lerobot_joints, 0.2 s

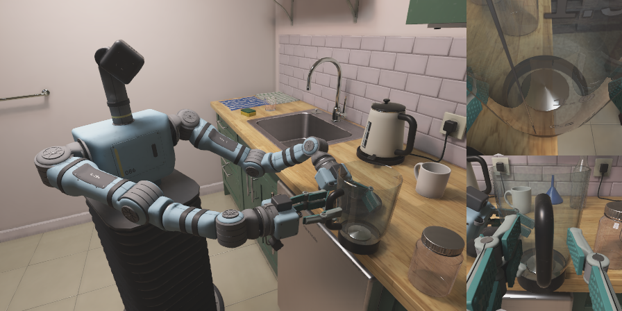R joints 73 -23 21 74 -46 -80, 621 203 153, 40 92 -6, 92 -40 0, 45. L joints 49 29 72 54 -71 -31, 641 324 68, 78 -36 -51, -42 -91 0, 119. Torso joints 269. Camera 877 -283 545, -69 58 -43, 67 74 -7
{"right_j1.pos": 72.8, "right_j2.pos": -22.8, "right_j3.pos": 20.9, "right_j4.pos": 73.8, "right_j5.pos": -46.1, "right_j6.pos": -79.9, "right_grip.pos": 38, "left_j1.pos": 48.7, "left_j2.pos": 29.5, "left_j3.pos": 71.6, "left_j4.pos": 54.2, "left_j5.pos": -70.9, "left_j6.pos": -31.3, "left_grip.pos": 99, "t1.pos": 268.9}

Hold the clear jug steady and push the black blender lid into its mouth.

{"right_j1.pos": 72.9, "right_j2.pos": -22.7, "right_j3.pos": 20.8, "right_j4.pos": 73.8, "right_j5.pos": -46.1, "right_j6.pos": -79.8, "right_grip.pos": 38, "left_j1.pos": 48.8, "left_j2.pos": 29.4, "left_j3.pos": 71.4, "left_j4.pos": 54.2, "left_j5.pos": -71.0, "left_j6.pos": -31.4, "left_grip.pos": 91, "t1.pos": 268.8}
